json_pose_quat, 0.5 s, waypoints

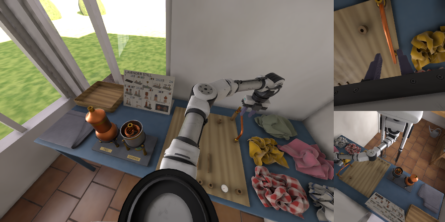R 703 -461 192, 0 1 -100, -25 -97 -1, 34. Base. Camera 249 1 701, 68 2 -74, 3 -100 0
{"arm": {"position": [0.703, -0.461, 0.192], "rotation": [0.003, -0.992, 0.124, 0.001], "gripper": 0.034}, "base": [0.000, 0.000, 0.000]}

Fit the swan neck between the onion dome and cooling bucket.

{"arm": {"position": [0.705, -0.466, 0.130], "rotation": [-0.001, -0.992, 0.123, -0.001]}}
